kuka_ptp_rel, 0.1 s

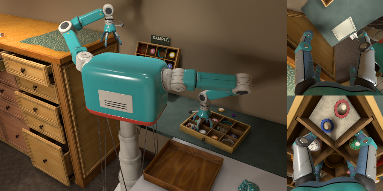R joints 40 87 -83 127 60 -55 78, 258 -396 28, -1 1 -100, 95 -32 -1, 102, tips 0 -59 124, 58 0 123, 0 57 124, -57 0 124. L joints 98 75 -59 106 -63 110 -31, 385 289 461, 0 0 -100, 0 -100 0, 126, tips 0 73 123, 73 0 123, 0 -73 123, -73 0 123. Torso joints 533. Base. Camera -1109 -564 1021, 80 33 -50, 37 -93 -2

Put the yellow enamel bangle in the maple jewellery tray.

R: PTP_REL {A1 0.50, A2 0.92, A3 0.35, A4 1.01, A5 0.81, A6 -0.47, A7 -0.15}
R: GRIP(108.0)
R: SET_middle({middle_x 0.0, middle_y 1.2, middle_z -0.1})
R: SET_ring({ring_x -1.4, ring_y 0.0, ring_z -0.9})
L: PTP_REL {A1 -0.02, A2 0.06, A3 0.02, A4 0.04, A5 0.02, A6 -0.01, A7 -0.01}
